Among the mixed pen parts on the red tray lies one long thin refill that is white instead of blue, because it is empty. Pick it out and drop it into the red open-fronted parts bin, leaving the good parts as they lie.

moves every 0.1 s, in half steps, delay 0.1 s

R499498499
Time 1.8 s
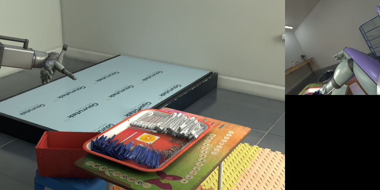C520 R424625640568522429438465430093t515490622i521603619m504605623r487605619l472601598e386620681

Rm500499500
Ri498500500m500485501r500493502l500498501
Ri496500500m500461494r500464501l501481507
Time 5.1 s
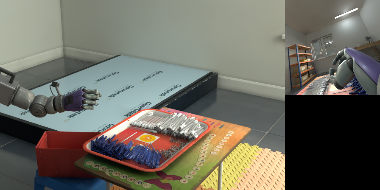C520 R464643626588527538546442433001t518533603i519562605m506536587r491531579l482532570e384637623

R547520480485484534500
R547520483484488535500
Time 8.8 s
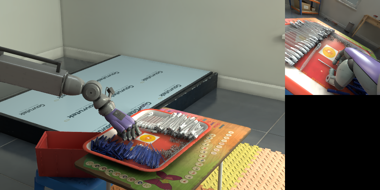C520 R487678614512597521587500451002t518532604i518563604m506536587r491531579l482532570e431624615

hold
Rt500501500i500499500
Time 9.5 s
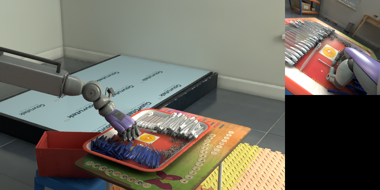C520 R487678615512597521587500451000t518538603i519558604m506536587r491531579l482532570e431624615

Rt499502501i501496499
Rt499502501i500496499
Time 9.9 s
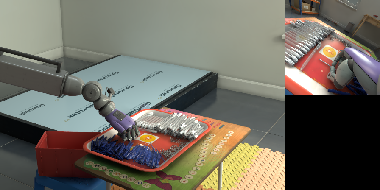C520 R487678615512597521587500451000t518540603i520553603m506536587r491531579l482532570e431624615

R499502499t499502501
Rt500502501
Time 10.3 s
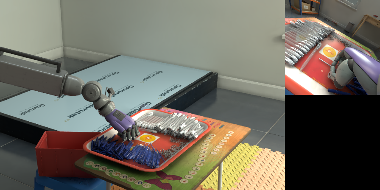C520 R487678615512597521587500451000t518541603i520554603m506536587r491531579l482532570e431624615

hold
R499502499t499500501i500499500
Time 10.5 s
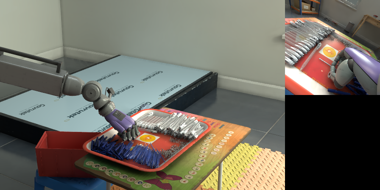C520 R487678615512597521587500451000t518542603i520554603m506536587r491531579l482532570e431624615

R499500499t500500499i501497498m500500499r500500498l500500499
Rt500502498i501495497m500498496r500499496l501499497
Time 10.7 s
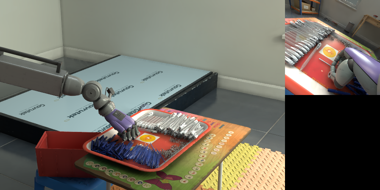C520 R487678615512597521587500451000t518542603i520554603m506536587r491531578l482532570e431624615

Rt500504497i501494496m500498496l502499496
Rm500498496r500499496l502499496
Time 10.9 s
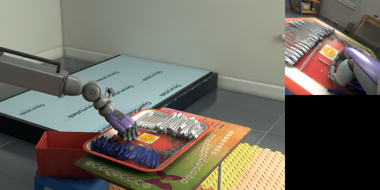C520 R487678614512597521587500451000t518541603i520553602m506535584r491531576l482531568e431624615

R500498500m500498496r500499496l502500496
R500490500m500498496r500499496l501499496
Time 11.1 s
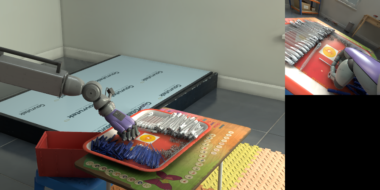C520 R487678614512597521587500451000t518541603i520553602m506534582r492530574l483531565e431624615

R499482499m500499496r500499496l501499496
R499476499t500503499i501497498m500499496r500499496l501499496
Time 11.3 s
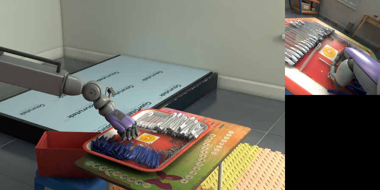C520 R487677614512597521587500451000t518541603i520553602m506533579r492529572l484530562e431623615

R499472499t500501500i500498499m500499496r500499496l500500498
R500466500m500500497l500501500
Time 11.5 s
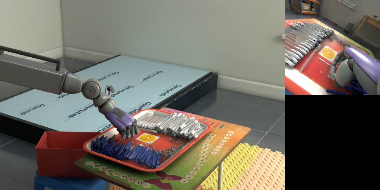C520 R487675614512597521587500451000t518541603i520553602m506533577r492529570l484530560e431621615

R500464500t500501499r500501498
R499476501m500501500l500501502
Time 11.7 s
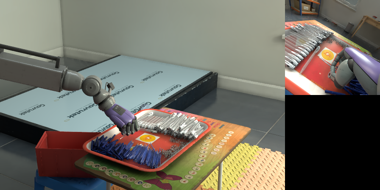C520 R487671614512597521587500451000t518541604i520552602m507533575r492529569l483531560e431618615

hold
Rm500500502r500500499l500500502
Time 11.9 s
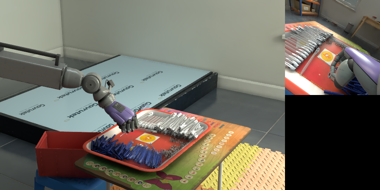C520 R487670615512597521587500451000t518541603i520552602m507533576r492530569l483531561e430617615

R499496499
Rm500500501
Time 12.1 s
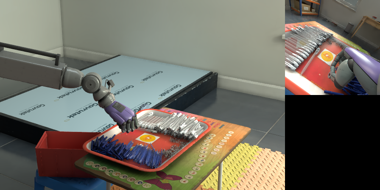C520 R487670615512597521587500451000t518541603i520552602m507533577r492530569l483531561e430617615

hold
Rr500500499
R496492501m500501501l501500502
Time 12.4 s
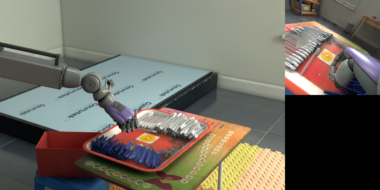C520 R487670614512597521587500451000t518541603i520552602m507533577r492529569l483531561e430617615

R491484503r499500500
R479474507500502500500
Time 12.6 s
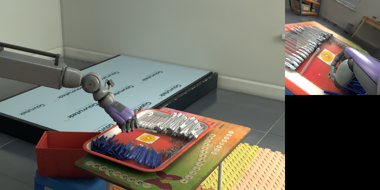C520 R487669615512597521587500451000t518541603i520552602m507533577r492530569l483531562e430616615

R466468508501504499500
R449468513501510496500r500500499
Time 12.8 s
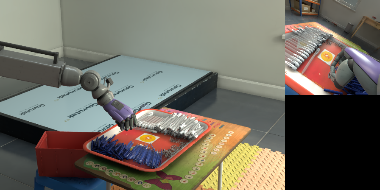C520 R485667615513597521587500450000t518541603i520552602m507534578r491530570l483531562e427614616

R436470517501516496500
R429476521503520494500
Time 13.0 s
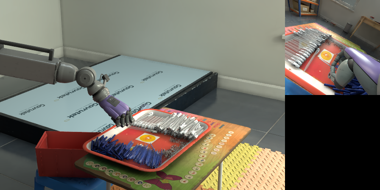C520 R480664617515597521585499447000t518541603i520552602m507534578r492530570l483531562e420611619

R430482520504522493500
R432488518504524493500
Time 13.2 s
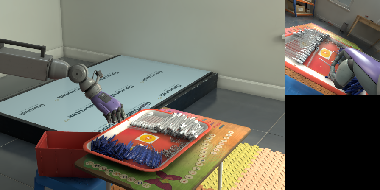C520 R473662619518596521581497441000t518541603i520552602m507534578r492530570l483531562e412610622

R435492519504524493500t500503499i500497498r500500498
R437498516502524493500i501497498m500499499r500500497l501501500
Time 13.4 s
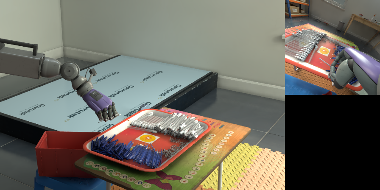C520 R466661621523595521575496434000t518541603i520552602m507534578r492530570l483531562e405610626

R440500516502524493500t500502499i500498499r500500498
R442502517504524493500
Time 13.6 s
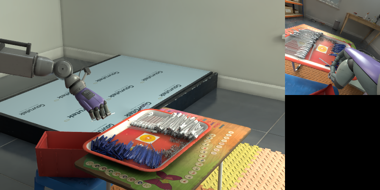C520 R460661622527594519569495428000t517541604i520552602m507533577r492530570l483531562e399611629

R443506519504524493500m500500501r500500499l500500502
R443510516504524493500
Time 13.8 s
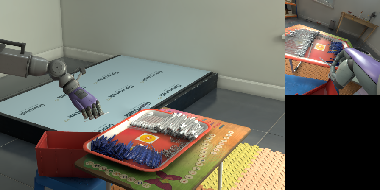C520 R455661624531593518563494423000t517541604i520552602m507533577r492530570l483531562e393612632

R446512516504524493500
R446514516504524493500r499500500
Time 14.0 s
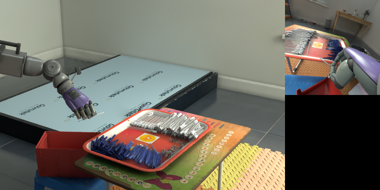C520 R449662626535592517556494418000t517541604i520552602m507533578r492530570l482531562e388613635

R446520516503524494500
R445524514502524493500
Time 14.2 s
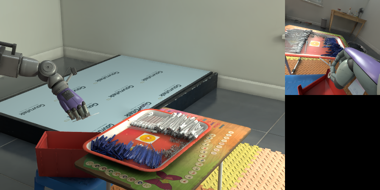C520 R444664627539591515549493413000t517541604i520552602m507533578r492530570l482531563e383615639

R447530515504524493500
R449540516504524493500r500500499
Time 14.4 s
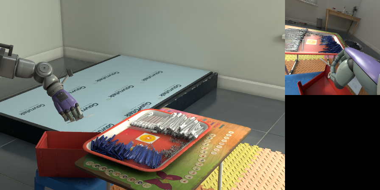C520 R439666629542590512541493409000t517541604i520552602m507533578r491530570l482531563e379618642

R452548513504524493500
R457556513503522494500
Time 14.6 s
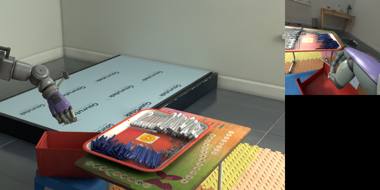C520 R434671630545589510534493406000t517541604i520552602m507533578r491530570l482531563e375622645

R463564511503520494500
R474568508503516497500
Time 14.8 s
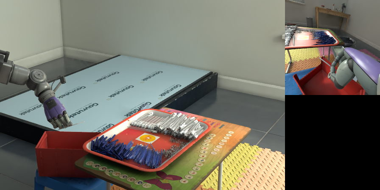C520 R430677632548587507526493404000t517541604i520552602m507533578r492530570l482531563e373628648

R484566504501510499500
R493552501
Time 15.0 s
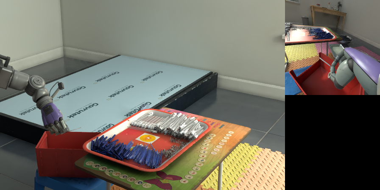C520 R428684632550587505521494402000t517541604i520552602m507533578r492530570l482531563e373634649

R497540500
R499526499
